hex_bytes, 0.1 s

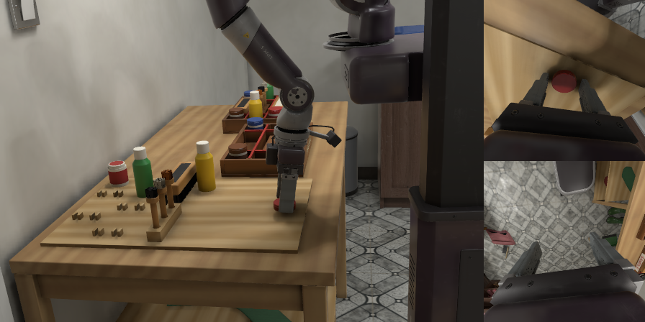R 575 126 1257, 0 100 0, -100 0 9, 94. L 53 454 1040, -14 99 0, 0 0 -100, 60. Base. Camera 480, -3 33 94, 100 8 0

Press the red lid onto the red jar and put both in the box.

8008008008008008000008008008008008008005CC800800800
